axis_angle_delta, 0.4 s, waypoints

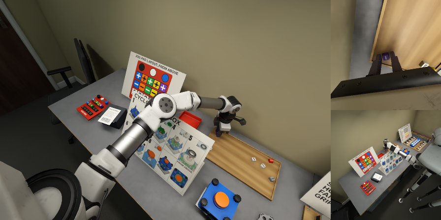R 901 -132 22, 0 -1 -100, -83 -55 1, 25. Base. Camera 336 -193 727, 53 42 -74, 64 -77 2

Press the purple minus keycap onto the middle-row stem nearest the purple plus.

position: 0.0 0.0 0.0; rotation: -0.16 0.61 0.78 0.6; gripper: 0.9
base: 0.0 0.0 0.0
